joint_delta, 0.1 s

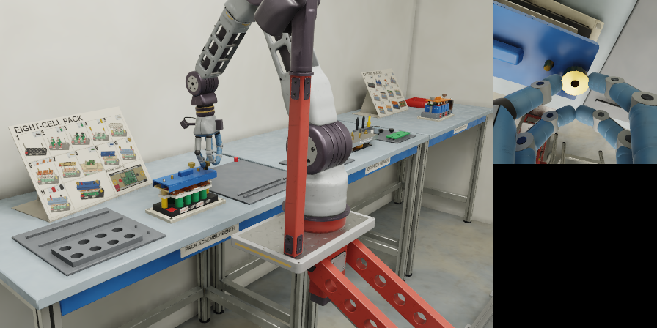R joints 3 20 122 -4 44 68, 683 -31 996, -10 -4 -99, 38 -92 0, 22, tips 18 -18 146, 18 20 147, -18 7 143, -18 -7 143. Torso joints 450. Base. Camera -374 989 1430, 64 -72 -29, -74 -67 1

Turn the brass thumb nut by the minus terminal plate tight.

R505502497543507762485t500510496i500483494m500497499r500503499 B500500500
